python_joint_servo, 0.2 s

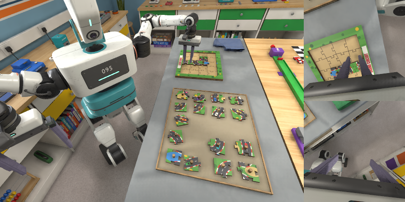R joints -7 126 28 116 130 -89 37, 341 -319 195, 0 0 -100, 0 -100 0, 128. L joints 86 142 -77 122 -82 98 -78, 93 564 63, 0 1 -100, -86 -51 0, 32. Torso joints 195. Base. Camera 726 -144 628, -60 36 -71, 58 81 -8
right.servo_j([-0.125, 2.204, 0.483, 2.019, 2.268, -1.552, 0.640])
right.gripper.move(0.128)
left.servo_j([1.508, 2.475, -1.339, 2.135, -1.435, 1.708, -1.361])
left.gripper.move(0.032)
torso.move(0.195)
base.move(0.000, 0.000, 0.000)

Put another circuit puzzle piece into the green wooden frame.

right.servo_j([-0.124, 2.206, 0.485, 2.014, 2.272, -1.556, 0.637])
left.servo_j([1.463, 2.377, -1.284, 2.231, -1.382, 1.688, -0.888])
torso.move(0.193)
